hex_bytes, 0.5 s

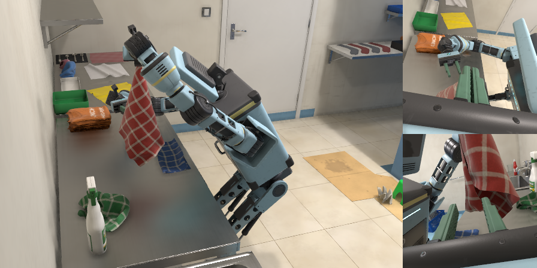R -287 760 1678, 57 -10 -81, -82 4 -58, 40. L -229 481 1539, -11 52 85, 99 0 13, 2. Base. Camera 1887, 2 46 89, 100 -3 0

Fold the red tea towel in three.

800800800800800800A1E800800800800800800F71800800800
